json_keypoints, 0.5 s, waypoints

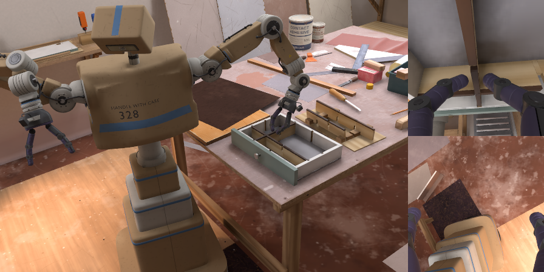R 305 -353 303, 42 10 -90, -31 -92 -25, 126, tips 0 -74 146, 0 74 147. L 111 533 68, 14 -54 -83, 97 22 2, 17, tips 0 16 145, 0 -17 146. Base. Camera 1491 -167 981, -83 22 -52, 31 95 -8
{"right": {"points": [253.9, -365.4, 411.2, 327.5, -286.1, 321.6, 281.8, -419.9, 284.7], "thumb": [0.0, -74.4, 146.1], "index": [0.0, 73.6, 146.7]}, "left": {"points": [94.0, 597.2, 167.8, 128.9, 537.0, 68.3, 93.3, 528.9, 67.5], "thumb": [0.0, 16.4, 145.5], "index": [0.0, -16.8, 146.3]}, "base": [0.0, 0.0, 0.000]}

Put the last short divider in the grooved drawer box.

{"right": {"points": [254.0, -365.7, 411.2, 327.4, -286.3, 321.5, 281.7, -420.1, 284.7]}, "left": {"points": [78.3, 627.5, 215.8, 126.7, 582.8, 113.6, 92.1, 564.4, 112.8], "thumb": [0.0, 18.1, 146.0], "index": [0.0, -17.6, 146.4]}, "base": [-0.1, 0.0, 0.000]}
